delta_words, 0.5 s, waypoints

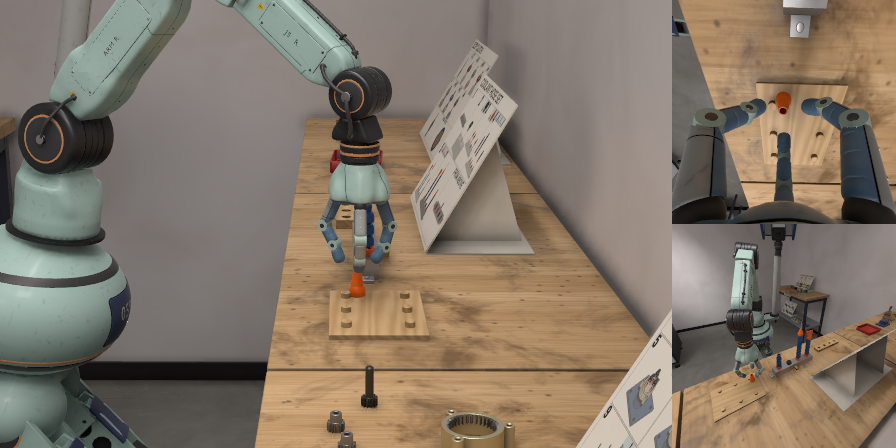R 35 481 1638, -1 100 1, 88 1 -48, 47, tips 0 -32 146, 27 16 146, -28 16 146. Base. Camera 1410, 0 25 97, 100 0 0

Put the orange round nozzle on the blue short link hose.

R down 19 tipaway 0 close 9t500505499i494497498m506497498 B500500500
